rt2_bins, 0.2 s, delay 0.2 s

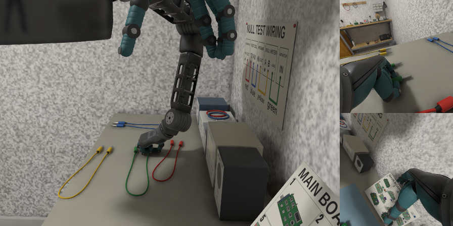R 390 -96 464, 8 -10 -99, 60 80 -3, 96, tips 15 -12 123, 21 106 124, 4 106 125, -13 107 122. L -50 460 -3, -22 37 -90, 87 50 -1, 2, tips 18 -34 105, 18 -58 107, 6 -43 71, -10 -40 63. Base. Camera 587 -414 495, -51 81 -30, 84 54 2

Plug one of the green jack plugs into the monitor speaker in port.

0 128 128 128 128 128 128 0 128 128 128 128 128 128 128 128 128 128 128 128 128 128 128 128 128 128 255 128 128 128 128 128 128 128 128 127 128 128 126 128 128 128
